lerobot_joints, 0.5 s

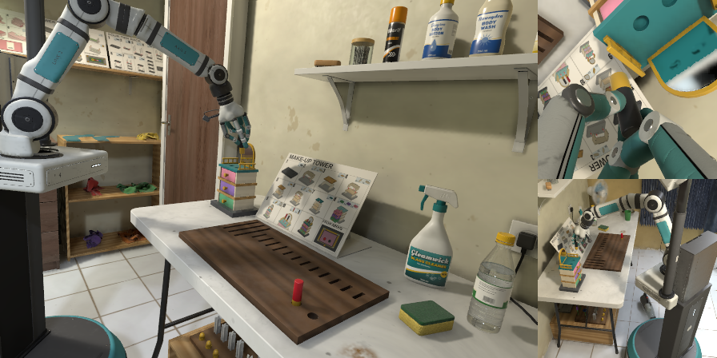R joints -31 18 96 1 38 -4, 618 336 1048, 40 25 -88, 73 49 47, 16, tips 0 -16 147, -20 7 93, 10 14 150, -9 13 149, -97 -31 140. Torso joints 611. Base. Camera 758 -870 1153, -2 98 -20, 99 4 10
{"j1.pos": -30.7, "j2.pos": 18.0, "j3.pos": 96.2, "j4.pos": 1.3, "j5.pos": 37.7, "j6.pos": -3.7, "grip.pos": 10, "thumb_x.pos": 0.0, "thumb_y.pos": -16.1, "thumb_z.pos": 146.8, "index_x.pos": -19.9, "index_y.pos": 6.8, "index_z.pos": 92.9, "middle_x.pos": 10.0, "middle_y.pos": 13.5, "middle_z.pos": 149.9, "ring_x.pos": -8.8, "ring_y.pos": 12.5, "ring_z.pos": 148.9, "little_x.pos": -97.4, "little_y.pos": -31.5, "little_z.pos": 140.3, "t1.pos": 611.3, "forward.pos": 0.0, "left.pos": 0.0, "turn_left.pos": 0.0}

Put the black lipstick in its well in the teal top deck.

{"j1.pos": -34.8, "j2.pos": 25.2, "j3.pos": 92.4, "j4.pos": 2.3, "j5.pos": 37.4, "j6.pos": -5.1, "grip.pos": 1, "thumb_x.pos": 0.0, "thumb_y.pos": -8.3, "thumb_z.pos": 142.9, "index_x.pos": -20.0, "index_y.pos": 6.8, "index_z.pos": 93.5, "middle_x.pos": 4.6, "middle_y.pos": 7.6, "middle_z.pos": 146.4, "ring_x.pos": -3.1, "ring_y.pos": 5.5, "ring_z.pos": 144.6, "little_x.pos": -97.4, "little_y.pos": -31.5, "little_z.pos": 140.4, "t1.pos": 611.4, "forward.pos": 0.0, "left.pos": -0.1, "turn_left.pos": 0.0}
